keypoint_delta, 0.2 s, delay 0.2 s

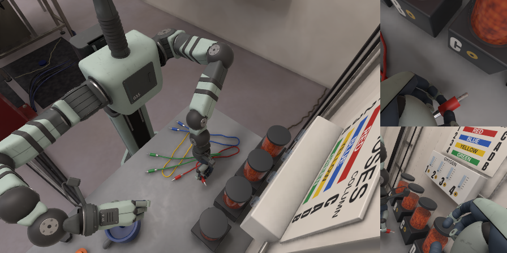R -146 576 145, 33 85 40, 94 -33 -7, 14, tips 14 21 90, 15 58 91, 6 37 62, -9 34 56. L 21 810 288, -38 67 -64, -64 -69 -35, 3, tips 15 -27 90, 15 -48 91, 6 -38 53, -8 -36 47. Base. Camera 861, -2 83 55, 100 3 0

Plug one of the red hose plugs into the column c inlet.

R500500500504499499496502500t501500500i500500500m500500500r500500501 L515531504548474460532472462t501493497i501507496m500500501r500500500 B500500500
